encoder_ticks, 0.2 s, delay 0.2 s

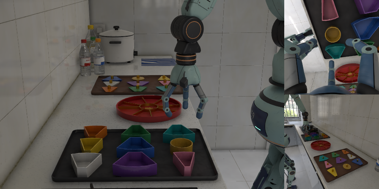R joints -20 23 125 -4 29 63, 369 134 143, 0 0 -100, 76 -64 0, 85, tips 0 -51 146, 43 25 146, -43 25 146. Torso joints 315. Base. Camera 502 1127 514, 0 -95 -30, -100 1 -1
1823,2306,3465,2007,2373,2764,85,0,-51,146,43,25,146,-43,25,146,315,0,0,2048

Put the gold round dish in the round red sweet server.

1821,2413,3450,2001,2278,3060,85,0,-51,146,44,25,146,-44,25,146,315,0,0,2048
